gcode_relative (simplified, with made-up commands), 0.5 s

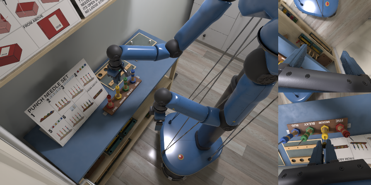R 576 -73 202, 0 0 -100, 50 87 0, 13. L 354 161 183, 0 0 -100, 0 100 0, 94. Base. Camera 472 628 1143, -2 -55 -84, -100 -1 3

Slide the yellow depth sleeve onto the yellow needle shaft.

T1 G91 G1 X2.0 Y0.6 Z-20.1 A0.0 B0.0 C0.0 S0.5
